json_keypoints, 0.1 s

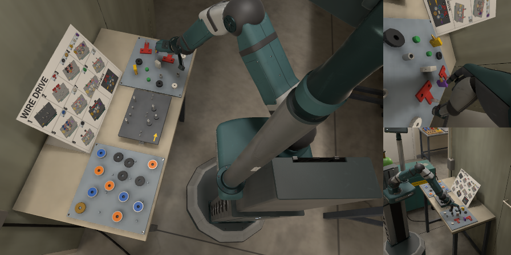R 577 383 936, 52 -16 -84, 28 96 0, 45, tips 15 6 124, 16 88 125, 6 44 74. Base. Camera -196 330 1827, 39 -5 -92, -2 -100 5
{"arm": {"points": [514.7, 401.3, 1036.5, 568.2, 351.5, 935.9, 586.4, 413.7, 935.7], "thumb": [15.1, 5.8, 124.5], "index": [15.5, 87.7, 125.3], "middle": [6.1, 43.6, 73.9]}, "base": [0.0, 0.0, 0.000]}

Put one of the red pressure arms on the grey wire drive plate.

{"arm": {"points": [515.7, 402.7, 1004.1, 569.7, 353.3, 903.7, 587.6, 415.5, 903.6], "thumb": [15.2, 5.5, 124.4], "index": [15.6, 87.9, 125.3], "middle": [6.2, 43.6, 74.0]}, "base": [0.1, 0.0, 0.000]}
